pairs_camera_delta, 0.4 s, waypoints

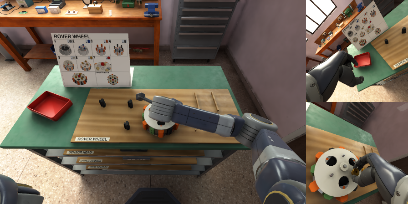R 75 64 638, 0 61 79, 54 -67 51, 18, tips 15 31 124, 24 64 125, 6 64 125, -10 40 61, -21 40 55. L -498 8 418, 0 62 79, 0 79 -62, 25, tips 15 -19 125, 15 -75 126, 6 -44 75, -10 -40 66, -21 -39 59. Base. Head 0 52. Camera 638, 0 -61 -79

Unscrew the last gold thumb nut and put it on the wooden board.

R: position x=+0 y=-1 z=+0 rotation rx=-0.3 ry=-19.6 rz=-24.6 grip=-15 thumb thumb_x=+2 thumb_y=+14 thumb_z=-4 index index_x=-2 index_y=-9 index_z=-3 middle middle_x=+0 middle_y=-8 middle_z=-3 ring ring_x=+0 ring_y=+0 ring_z=-3 little little_x=+0 little_y=+0 little_z=-3 | L: position x=+0 y=+0 z=+0 grip=+1 thumb thumb_x=+0 thumb_y=+0 thumb_z=+0 index index_x=+0 index_y=+0 index_z=+0 middle middle_x=+0 middle_y=+0 middle_z=+0 ring ring_x=+0 ring_y=+0 ring_z=+0 little little_x=+0 little_y=+0 little_z=+0 | base forward=+0 left=+0 turn_left=+0.0 | head pan=+0.1 tilt=+0.0
